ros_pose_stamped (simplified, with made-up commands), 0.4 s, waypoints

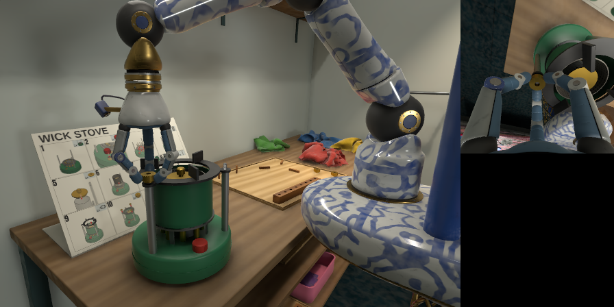R 375 424 224, 0 1 -100, -15 -99 -1, 24, tips 0 -20 146, 16 11 146, -18 9 146. Base. Camera -51 717 394, 60 -76 -25, -78 -63 1
pose: {position: {x: 0.3753, y: 0.4241, z: 0.2244}, orientation: {x: -0.997, y: 0.073, z: 0.002, w: 0.007}}
gripper: {position: 0.0240}
thumb: {thumb_x: 0.0000, thumb_y: -0.0203, thumb_z: 0.1456}
index: {index_x: 0.0162, index_y: 0.0109, index_z: 0.1456}
middle: {middle_x: -0.0179, middle_y: 0.0095, middle_z: 0.1460}
base: {forward: 0.0000, left: 0.0000, turn_left: 0.000}

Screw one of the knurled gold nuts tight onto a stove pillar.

pose: {position: {x: 0.3758, y: 0.4239, z: 0.2248}, orientation: {x: -0.937, y: -0.348, z: 0.001, w: 0.007}}
gripper: {position: 0.0260}
thumb: {thumb_x: 0.0000, thumb_y: -0.0211, thumb_z: 0.1456}
index: {index_x: 0.0170, index_y: 0.0103, index_z: 0.1454}
middle: {middle_x: -0.0181, middle_y: 0.0098, middle_z: 0.1459}
base: {forward: 0.0001, left: 0.0000, turn_left: 0.000}
